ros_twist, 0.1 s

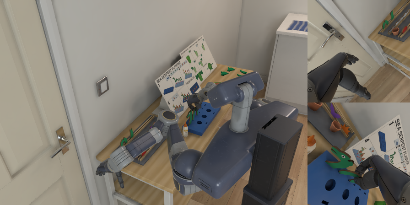R 557 -402 858, 8 -33 -94, 97 26 -1, 1, tips 15 37 124, 23 53 125, 7 53 125, -10 42 56, -22 42 51. L 398 339 951, 0 0 -100, -100 0 0, 96, tips 15 12 123, 21 -106 124, 4 -106 125, -13 -107 122, -28 -104 102. Base. Camera -373 765 1891, 63 -55 -55, -69 -72 -5

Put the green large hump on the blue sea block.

right_twist: {linear: {x: 0.002, y: 0.000, z: -0.020}, angular: {x: 0.00, y: 0.00, z: 0.00}}
right_gripper: {position: 0.000}
right_thumb: {thumb_x: 0.000, thumb_y: 0.000, thumb_z: 0.000}
right_index: {index_x: 0.000, index_y: 0.000, index_z: 0.000}
right_middle: {middle_x: 0.000, middle_y: 0.000, middle_z: 0.000}
right_ring: {ring_x: 0.000, ring_y: 0.000, ring_z: 0.000}
right_little: {little_x: 0.000, little_y: 0.000, little_z: 0.000}
left_twist: {linear: {x: 0.000, y: 0.000, z: 0.000}, angular: {x: 0.00, y: 0.00, z: 0.00}}
left_gripper: {position: 0.096}
left_thumb: {thumb_x: 0.000, thumb_y: 0.000, thumb_z: 0.000}
left_index: {index_x: 0.000, index_y: 0.000, index_z: 0.000}
left_middle: {middle_x: 0.000, middle_y: 0.000, middle_z: 0.000}
left_ring: {ring_x: 0.000, ring_y: 0.000, ring_z: 0.000}
left_little: {little_x: 0.000, little_y: 0.000, little_z: 0.000}
cmd_vel: {linear: {x: 0.000, y: 0.000}, angular: {z: 0.00}}
